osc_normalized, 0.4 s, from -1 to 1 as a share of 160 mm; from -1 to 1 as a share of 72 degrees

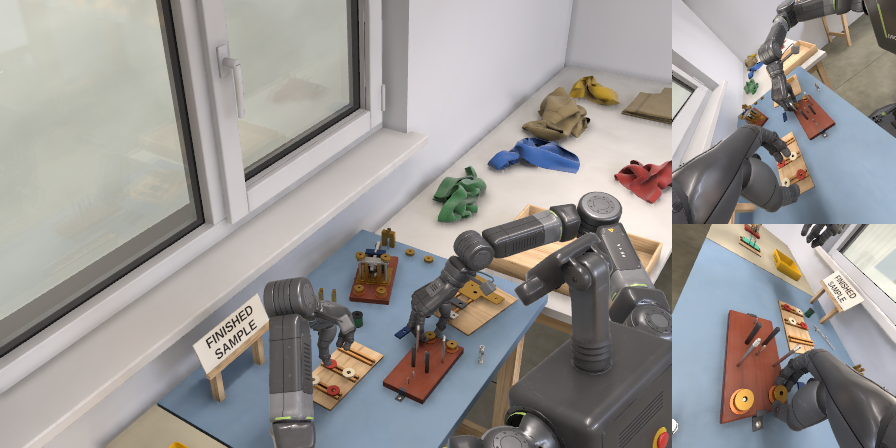R 474 -49 34, 0 0 -100, 38 93 0, 18, tips 15 31 124, 24 64 125, 6 64 125, -10 40 65, -21 39 58. L 452 255 191, 0 0 -100, -25 97 0, 39, tips 15 -20 125, 24 -74 125, 7 -74 126, -10 -40 66, -22 -39 59. Base. Camera -361 931 1167, 64 -54 -54, -67 -75 -4

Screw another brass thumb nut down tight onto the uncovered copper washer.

[0.000, 0.001, -0.006, 0.001, -0.004, -0.464, 0.94, -0.001, -0.012, 0.003, 0.000, 0.011, -0.002, 0.005, 0.006, -0.003, 0.000, 0.000, -0.016, 0.006, 0.007, -0.016, 0.000, 0.000, 0.000, 0.000, 0.000, 0.000, 0.18, 0.000, 0.000, 0.000, 0.000, 0.000, 0.000, 0.000, 0.000, 0.000, 0.000, 0.000, 0.000, 0.000, 0.000, 0.000, 0.000, 0.000, 0.000]
